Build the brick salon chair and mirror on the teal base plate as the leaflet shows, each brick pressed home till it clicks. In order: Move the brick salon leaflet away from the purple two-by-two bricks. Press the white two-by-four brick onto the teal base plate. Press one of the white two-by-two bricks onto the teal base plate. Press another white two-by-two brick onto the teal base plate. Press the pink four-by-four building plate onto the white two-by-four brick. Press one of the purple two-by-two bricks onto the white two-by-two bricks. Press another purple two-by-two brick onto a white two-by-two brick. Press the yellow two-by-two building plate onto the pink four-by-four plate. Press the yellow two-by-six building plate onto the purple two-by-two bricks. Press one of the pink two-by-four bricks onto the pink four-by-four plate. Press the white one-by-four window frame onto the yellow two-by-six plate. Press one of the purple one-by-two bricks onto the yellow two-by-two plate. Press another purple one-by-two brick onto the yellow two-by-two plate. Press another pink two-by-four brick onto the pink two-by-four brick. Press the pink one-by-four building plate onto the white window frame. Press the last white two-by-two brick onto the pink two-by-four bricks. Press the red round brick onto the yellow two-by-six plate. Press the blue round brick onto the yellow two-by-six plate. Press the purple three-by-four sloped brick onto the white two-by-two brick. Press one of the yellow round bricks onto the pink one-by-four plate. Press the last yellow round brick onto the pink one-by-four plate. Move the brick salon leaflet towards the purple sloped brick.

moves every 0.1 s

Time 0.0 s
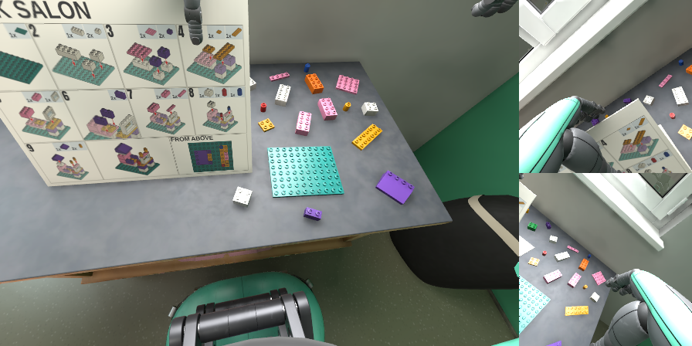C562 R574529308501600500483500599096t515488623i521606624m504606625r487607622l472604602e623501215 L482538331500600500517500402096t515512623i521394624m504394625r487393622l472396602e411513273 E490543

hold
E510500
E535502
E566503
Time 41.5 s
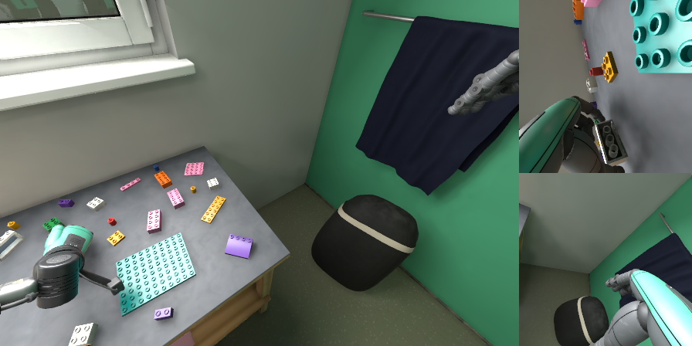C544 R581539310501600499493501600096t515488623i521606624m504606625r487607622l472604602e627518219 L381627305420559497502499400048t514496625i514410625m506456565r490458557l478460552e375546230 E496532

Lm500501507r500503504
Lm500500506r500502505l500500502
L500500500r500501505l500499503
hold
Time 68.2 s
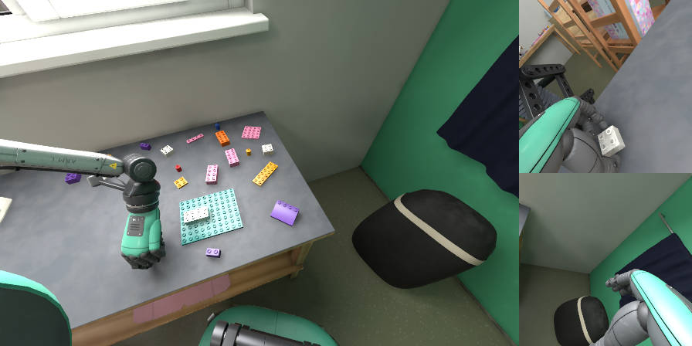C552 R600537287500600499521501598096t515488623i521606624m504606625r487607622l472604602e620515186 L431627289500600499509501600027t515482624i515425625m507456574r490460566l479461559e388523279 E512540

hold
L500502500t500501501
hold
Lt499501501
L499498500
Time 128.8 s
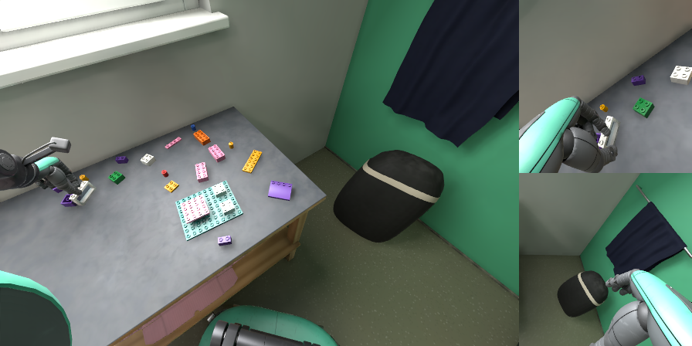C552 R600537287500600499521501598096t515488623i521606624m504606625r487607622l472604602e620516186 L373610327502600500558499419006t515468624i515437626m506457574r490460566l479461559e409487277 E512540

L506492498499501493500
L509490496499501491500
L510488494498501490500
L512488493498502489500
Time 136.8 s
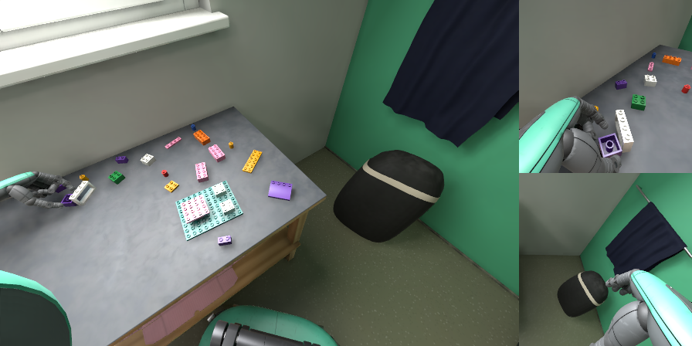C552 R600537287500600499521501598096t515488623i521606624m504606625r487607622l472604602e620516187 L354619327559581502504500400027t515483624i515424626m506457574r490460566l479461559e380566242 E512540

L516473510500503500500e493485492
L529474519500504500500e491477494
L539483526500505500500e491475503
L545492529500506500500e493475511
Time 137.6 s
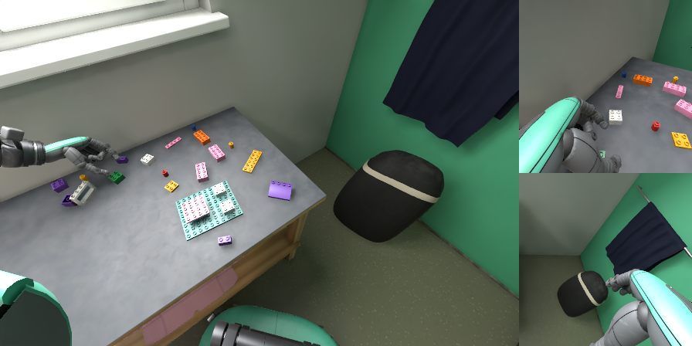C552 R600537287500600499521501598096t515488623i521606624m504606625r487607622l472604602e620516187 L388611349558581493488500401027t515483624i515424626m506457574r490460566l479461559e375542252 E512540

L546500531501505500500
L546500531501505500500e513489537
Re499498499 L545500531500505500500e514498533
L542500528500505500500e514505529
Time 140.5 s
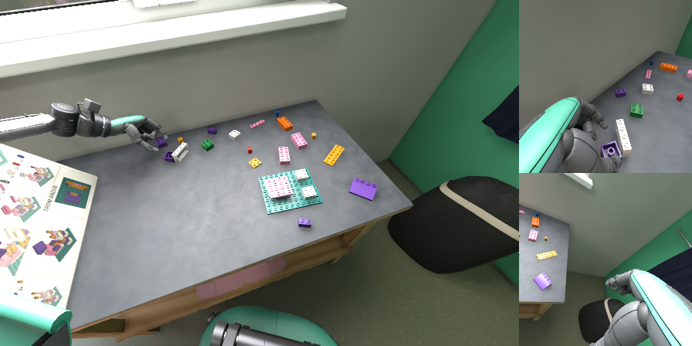C552 R600537287500600499521501598096t515488623i521606624m504606625r487607622l472604602e620516187 L417611368557581486477500403027t515483624i515424626m506457574r490460566l479461559e385538276 E512540

hold
hold
L501509500
L502517501
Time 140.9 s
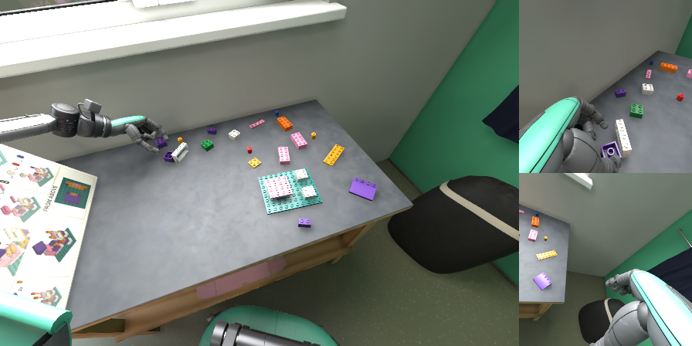C552 R600537287500600499521501598096t515488623i521606624m504606625r487607622l472604602e620516186 L417612368557581486477500403027t515483624i515424626m506457574r490460566l479461559e385538277 E512540

L502514501
hold
hold
L500499499
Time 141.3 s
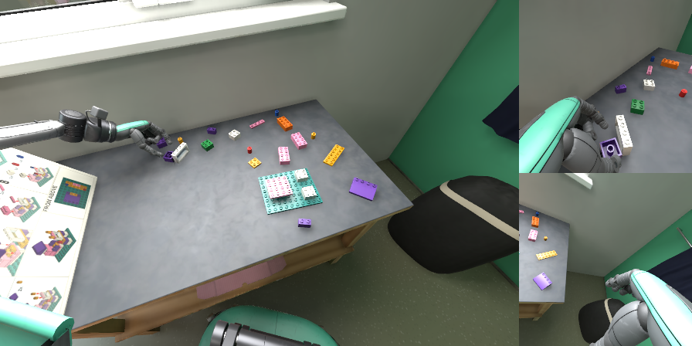C552 R600537287500600499521501598096t515488623i521606624m504606625r487607622l472604602e620515186 L418616368557581486477500403027t515483624i515424626m506457574r490460566l479461559e386540278 E512540

L500501499
L500511500
L501520500
L501523500
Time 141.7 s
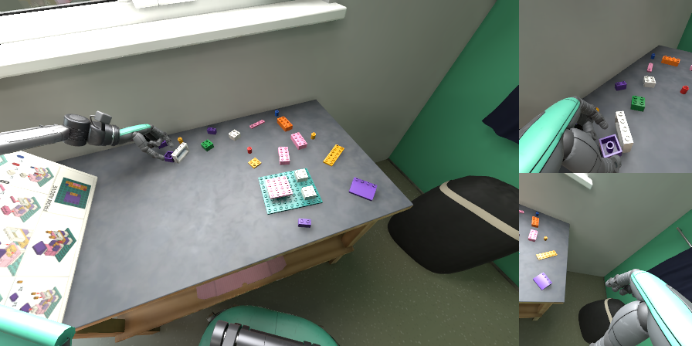C552 R600537287500600499521501598096t515488623i521606624m504606625r487607622l472604602e620516186 L418619368557581486477500403027t515483624i515424626m506457574r490460566l479461559e387543279 E512540

L500520500
L500512499
hold
L500499500
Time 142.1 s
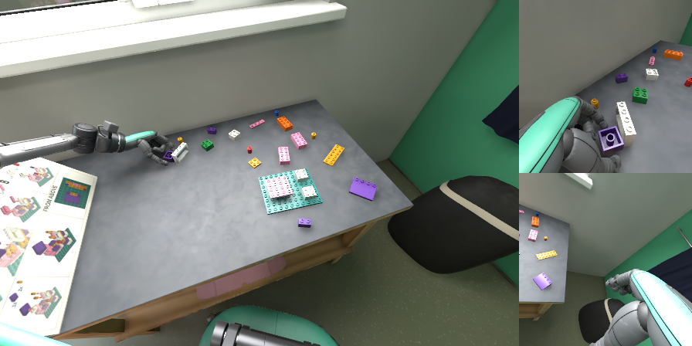C552 R600537287500600499521501598096t515488623i521606624m504606625r487607622l472604602e620516186 L418626368557581486477500403027t515483624i515424626m506457574r490460566l479461559e388547280 E512540

Lt500496500i499503500
Lt500491500i499509500
Lt500487500i500512500
Lt500497499i500504499
Lt501491498i502510497m500500498r500500498l500500499
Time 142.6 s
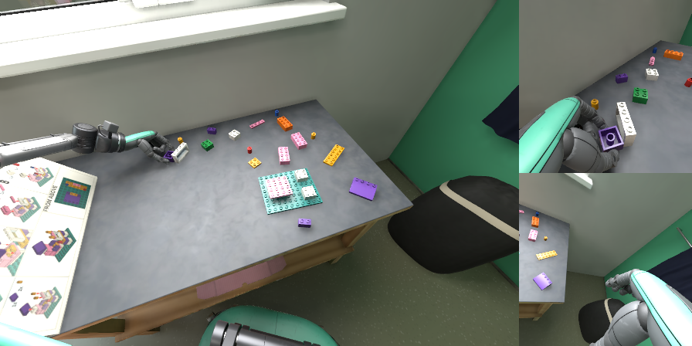C552 R600537287500600499521501598096t515488623i521606624m504606625r487607622l472604602e620515186 L418626368557581486477500403016t515475625i515431626m506457574r490460566l479461559e388547280 E512540

Lt502483495i503518494m500500497r500500497l501500497
Lt502477493i503521493
Lm500500497r500500497l501499497
Lm500500497r500500497
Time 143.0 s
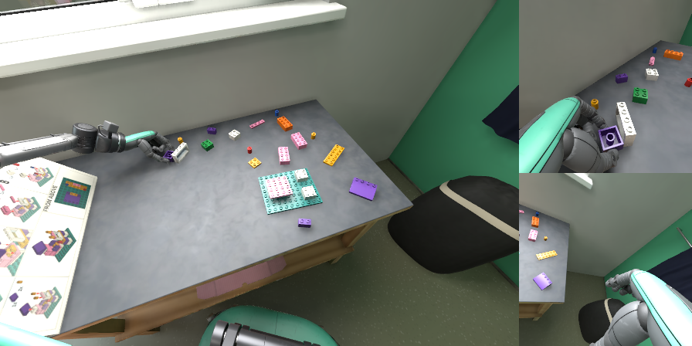C552 R600537287500600499521501598096t515488623i521606624m504606625r487607622l472604602e620516186 L418626368557581486477500403014t515473624i516433625m506457570r490460562l479460556e388547279 E512540

Lt502479494m500500497l500500498
Lm500500497r500500497l500500498
L500498500
L500487500m500500497r500499497l500499498e495498493
L500474500501500501500e490494487
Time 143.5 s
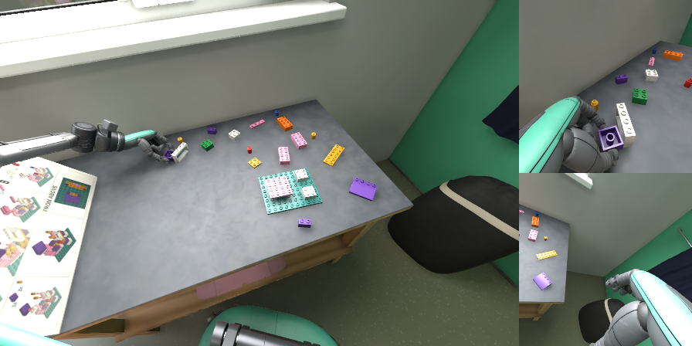C552 R600537287500600499521501598096t515488623i521606624m504606625r487607622l472604602e620515186 L418623368557581486477500403014t515473624i515433625m506457566r490460559l479460553e387546278 E512540

L500461500502500506500m500500497r500499498l500499498e486485483
L502452500503500511500
L505448498503500514500
L508451496503500517500m500498499r500499499l500499499
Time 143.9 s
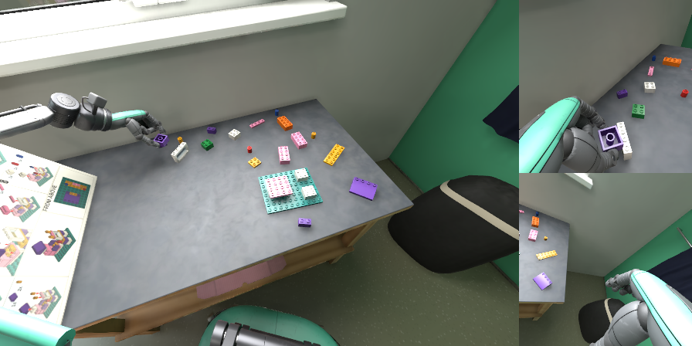C552 R600537287500600499521501598096t515488623i521606624m504606625r487607622l472604602e620515186 L419604368545589490477500403014t515473624i515433625m506457563r490459557l478459552e381539270 E512540

L514460493504500521500
L520471490506500524500
L525481489506500526500r499499499
L528489487506500527500
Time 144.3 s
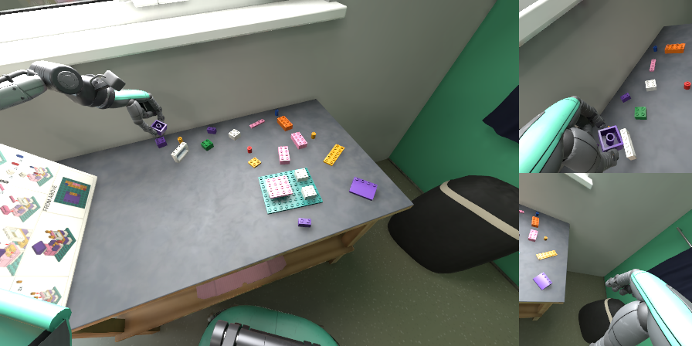C552 R600537287500600499521501598096t515488623i521606624m504606625r487607622l472604602e620515186 L425591364512599497477500403015t515473624i515433625m506455563r490458556l478458551e379535265 E512540

L530496486506500527500
L531502486507499527500
L531506487507499527500
L529510487506499527500
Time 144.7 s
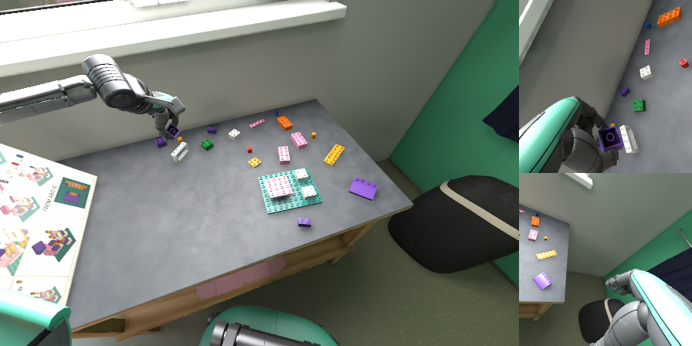C552 R600537287500600499521501598096t515488623i521606624m504606625r487607622l472604602e620515186 L437591358472596506478500402015t515473624i515433625m506455563r490458556l478458551e383535273 E512540

L527514487506500527500e528498539
L526519488506500526500
L523526490506499525500
L518535491505499524500
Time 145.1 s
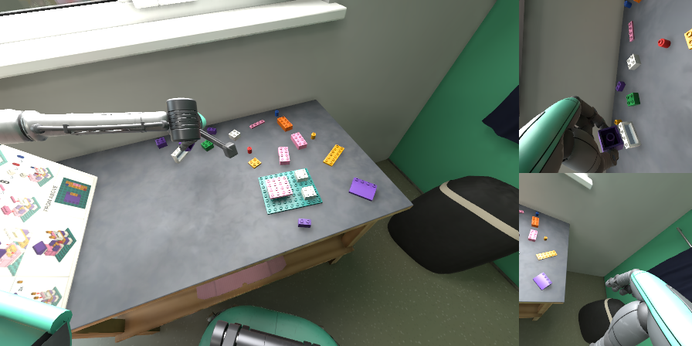C552 R600537287500600499521501598096t515488623i521606624m504606625r487607622l472604602e620516187 L447600354438577514479501402015t515473624i515433625m506455563r490458556l478458551e397536290 E512540

L512541494504500521500
L507544496504500516500e535521522
L503540498502500509500e526518513
L501531499501500504500e515515506
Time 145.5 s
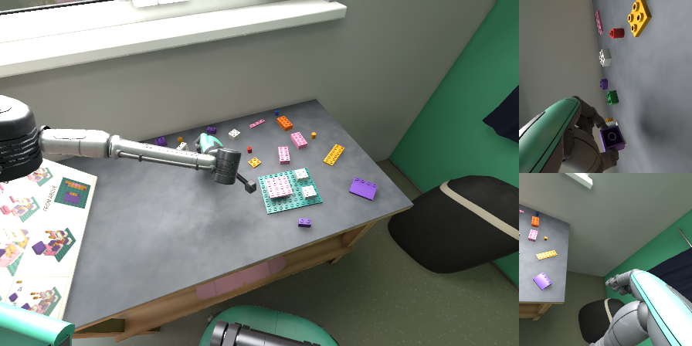C552 R600537287500600499521501598096t515488623i521606624m504606625r487607622l472604602e620515186 L450617352421559517480501402015t515473624i515433625m506455563r490458556l478458551e411545300 E512540

L500517499
L499506499
Lt503479493i503520494r500499500
hold
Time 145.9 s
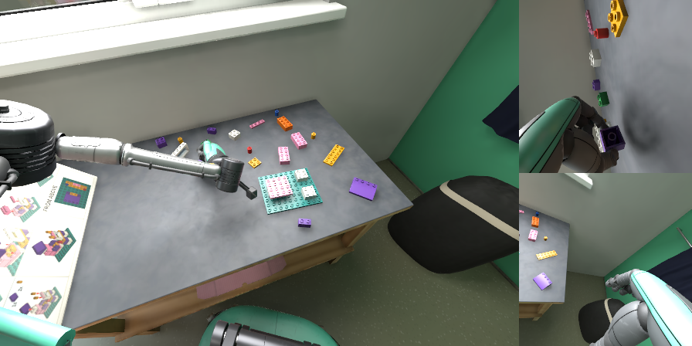C552 R600537287500600499521501598096t515488623i521606624m504606625r487607622l472604602e620515186 L450621352421558517480501402015t515473624i515433625m506455563r490457556l478458551e413547301 E512540

L500500500
L500503500
L500507500
L500508500
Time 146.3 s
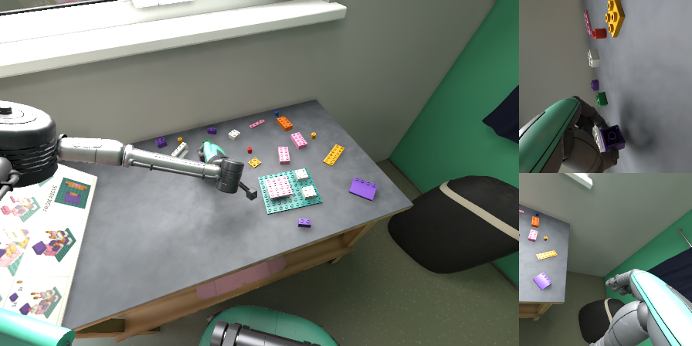C552 R600537287500600499521501598096t515488623i521606624m504606625r487607622l472604602e620515186 L450622352421559517480501402014t516473624i516432625m506455563r490457556l478458551e414548301 E512540

L500506500
L500504500
L500503500
hold
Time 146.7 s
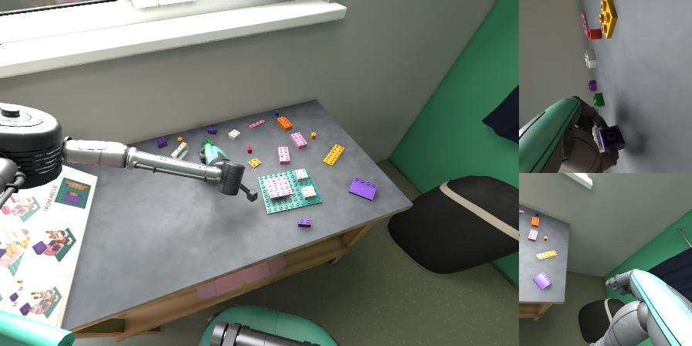C552 R600537287500600499521501598096t515488623i521606624m504606625r487607622l472604602e620516187 L450624352421558517480502402014t515473624i515432625m506455563r490457556l478458551e414549301 E512540

hold
L499501500
L499500500t502484496i502516496
Lt501495499i501506499
L500500500t500501500i500499500
Lt500501500i500499500
Lt500501500i500498500
Lt500502500i500498500
Lt500505500i500495500m500501502r500501501l500501501
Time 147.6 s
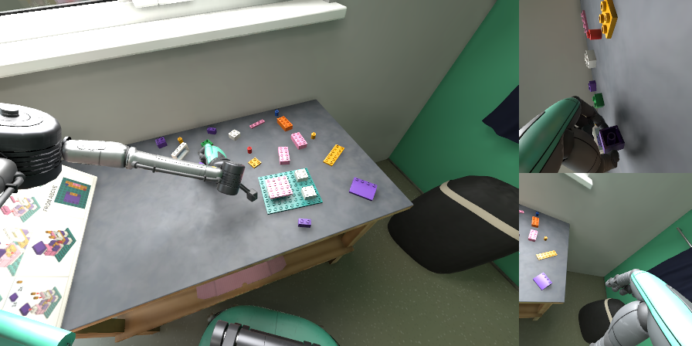C552 R600537287500600499521501598096t515488623i521606624m504606625r487607622l472604602e620515186 L450624352421559517480501402019t515476624i515429625m506455563r490457556l478458551e414549301 E512540

Lt500506500m500501505r500500503
Lm500500506r500501505l501502505
Lm500500506r500503505l501501503
Lm500500506r500502505l501501506
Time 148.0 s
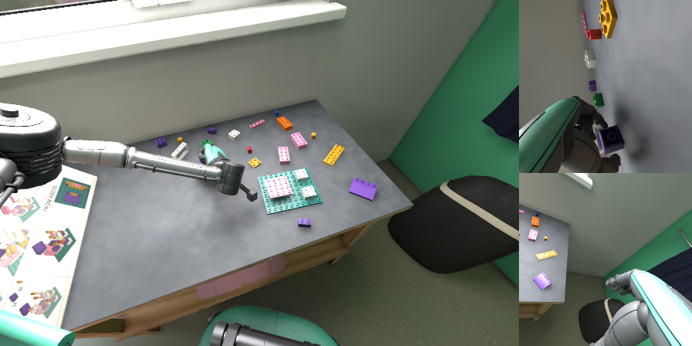C552 R600537287500600499521501598096t515488623i521606624m504606625r487607622l472604602e620515186 L450624352421559517480501402026t515481624i515425625m506456570r490459561l478460555e414549301 E512540

Lm500501505r500500503
Lm500500502r500499503l500501504
Lm500500501r500500502l500500502
Lm500500501
L500498499500500499500t500502500i500499500r500501501
